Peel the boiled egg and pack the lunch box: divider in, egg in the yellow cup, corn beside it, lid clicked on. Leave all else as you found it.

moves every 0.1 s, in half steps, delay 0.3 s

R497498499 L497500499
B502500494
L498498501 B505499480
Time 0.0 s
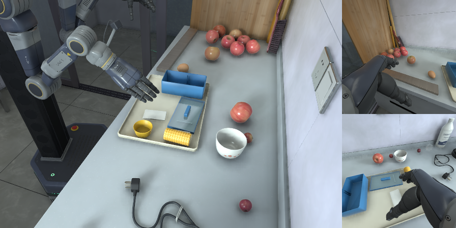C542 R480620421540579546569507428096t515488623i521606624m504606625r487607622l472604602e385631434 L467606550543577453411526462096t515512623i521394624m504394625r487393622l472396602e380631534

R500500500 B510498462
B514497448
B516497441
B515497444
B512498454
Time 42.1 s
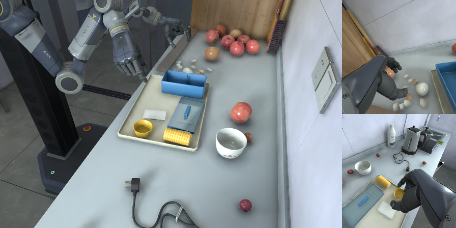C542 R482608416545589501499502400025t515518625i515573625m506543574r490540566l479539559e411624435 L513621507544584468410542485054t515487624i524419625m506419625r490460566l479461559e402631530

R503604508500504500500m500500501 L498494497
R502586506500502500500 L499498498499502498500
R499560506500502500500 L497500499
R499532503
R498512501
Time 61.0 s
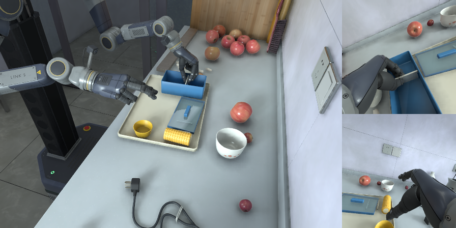C542 R480614395570570512566442453096t515488623i523604625m506606625r490540566l478539560e352610383 L520644466498596474401502515000t515459625i524446626m507445625r490457556l478458550e433626520

R479498469t500512500i500489500m500488500 L498496501t500502500i500497500m500497500
R467500448t500512500i500488500m500488500 L498478501t500503500i500496500m500496500
R456500431t500513500i500489500m500488500 L496456498499502498500t500499500i500501500m500501500
R453498423t500512500i500489500m500488500 L482446481499508496500t500507500i499493500m500494500r500501502l500501501
R455498427t500510500i500488500m500488500 L465450459503516493500t500508499i499492499r500500504l501503503
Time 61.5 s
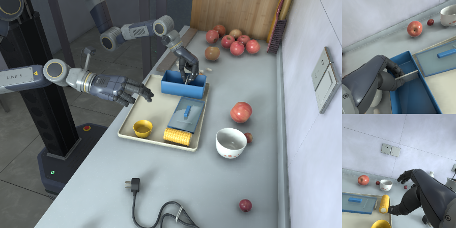C542 R478614391570570512566442453071t515503625i523589626m506590625r490540566l478539560e349607381 L520644466497597474401501515003t515461625i525444626m507443625r490457556l478458550e433626520

R465498441t500509500i500488500m500488500 L447466432503528491500i499493499r500502505l500501504
R477500462t500509500i500494500m500495500 L433486412503536486500r500501503l501502504
R489498483t500509500i500495500m500495500 L425500404503540483500r500503504l501501505
Rt500504500 L422500403503540483500r500502504
Rt500500499m500499500 L423500405503538486500m499500500l500499503
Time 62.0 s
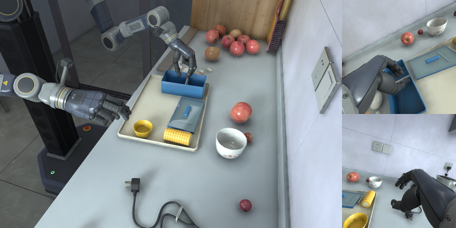C542 R467614373570570512566442453034t515521625i523570626m506570625r490540566l478539560e336591377 L513633457499597476404506527018t515469624i524436625m507436625r490458560l478460553e435625518

Rt501506498i500495499m500497499r500500499l501500499 L425500404503538486500r500500502l500500502
Rt500502500i500499500m500499500r500500501l501500500 L425500404502540484500r500499501
Rt500504499i500497499m500498499r500500499l500500499 L424502406502540484500r500499501
Rt501509498i499496499m500495499r500500497l500500497 L428514411503540483500
Rt500499500i500502500m500500501r500500501l500499500 L435526418503538486500
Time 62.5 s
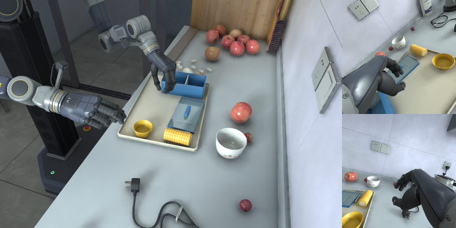C542 R466614370570570512566442453021t515529624i523564625m506565625r490540566l479539560e334589377 L493633430505598479422517560020t515470624i523435625m506435625r490461565l479461559e433625514

Rt499496502m500502501r500500502l500500501 L454534442502530489500
Rt499494502 L474532469500520493500
L488520489499510496500
hold
hold
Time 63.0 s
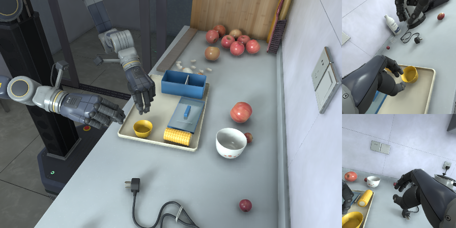C542 R466614370570570512566442453016t515532624i523563625m506563625r490540566l479539559e335589377 L476638407511597480450523583020t515470624i523435625m506435625r490460566l479461560e434623509

hold
hold
hold
L501498504
hold
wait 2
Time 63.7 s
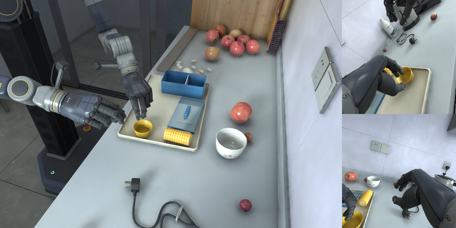C542 R466614370570570512566442453020t515530624i523564625m506564625r490540566l478539559e335589377 L475641406512597479454524586020t515470624i523435625m506435625r490460566l479461560e434623509

L498518501
L498536501
L497538502
L498528501
L499516503
hold
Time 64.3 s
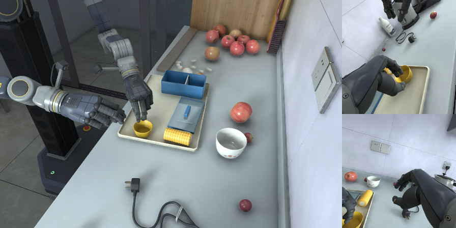C542 R466614370570570512566442453020t515530624i523564625m506564625r490540566l478539559e335589377 L475645406512597479454524586020t515470624i523435625m506435625r490460566l479461560e433624510

hold
L498498501t500497500i500504500m500504500
Lt500496500i500505500m500505500
Li500505500m500505500
Lt500497500i500505500m500505500
